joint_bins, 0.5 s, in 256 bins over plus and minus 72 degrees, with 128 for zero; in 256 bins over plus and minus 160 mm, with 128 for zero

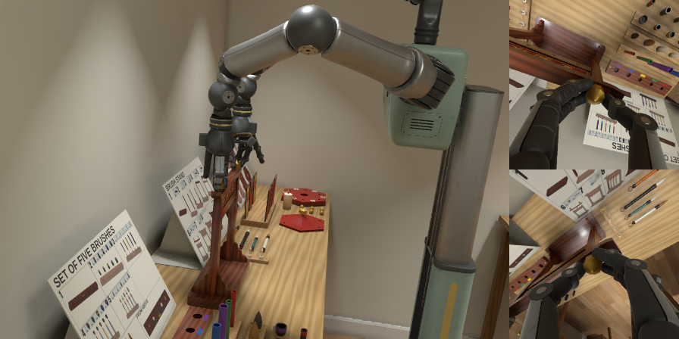R joints 108 2 -118 82 -65 22 -68, 552 20 355, -1 1 -100, -52 -86 0, 20, tips 0 -21 145, 23 7 146, 0 17 146, -23 87 141. L joints 113 38 -126 96 -67 15 74, 563 262 352, 0 0 -100, -31 95 0, 17, tips 0 19 145, 23 -11 146, 0 -16 147, -23 -84 143. Torso joints 928. Base. Camera 283 1555 743, 13 -96 -25, -98 -16 9

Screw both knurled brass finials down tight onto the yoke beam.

123 128 136 122 119 124 231 10 128 128 128 128 128 128 128 128 128 128 130 127 130 127 126 130 130 129 21 4 128 128 128 128 128 128 128 128 128 128 128 128 127 128 128 128
